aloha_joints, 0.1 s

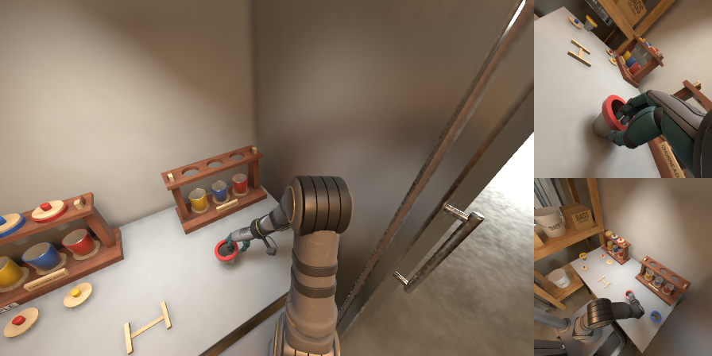R joints 41 21 14 129 70 50 -139, 410 -19 73, 14 20 -97, 58 78 24, 20, tips 13 23 104, 20 55 105, 5 56 105. Torso joints 586. Base. Camera 12 112 710, 66 -42 -62, -54 -84 0
[0.721, 0.369, 0.238, 2.252, 1.219, 0.867, -2.432, 0.24, 0.013, 0.023, 0.104, 0.020, 0.055, 0.105, 0.005, 0.056, 0.105, 0.586, 0.000, 0.000, 0.000]

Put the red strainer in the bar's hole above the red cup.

[0.721, 0.369, 0.238, 2.252, 1.219, 0.867, -2.432, 0.16, 0.013, 0.026, 0.104, 0.020, 0.050, 0.105, 0.005, 0.052, 0.105, 0.586, 0.000, 0.000, 0.000]
